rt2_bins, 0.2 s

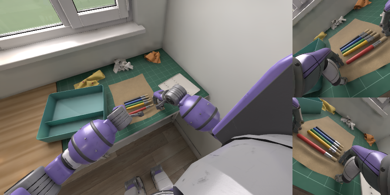R 371 -228 17, -10 -1 -99, 99 4 -10, 39, tips 15 20 124, 24 74 125, 6 74 125, -10 40 66. L 366 -17 17, -9 0 -100, -100 -3 9, 40, tips 15 -19 124, 24 -74 125, 6 -74 125, -10 -40 66. Base. Head -23 56. Camera 93 -28 602, 51 -22 -83, -40 -92 0

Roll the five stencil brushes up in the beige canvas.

0 128 128 127 128 128 128 149 128 128 128 128 128 128 128 128 128 128 128 128 128 128 127 128 128 128 148 128 128 128 128 128 128 128 128 128 128 128 128 128 128 128 128 128
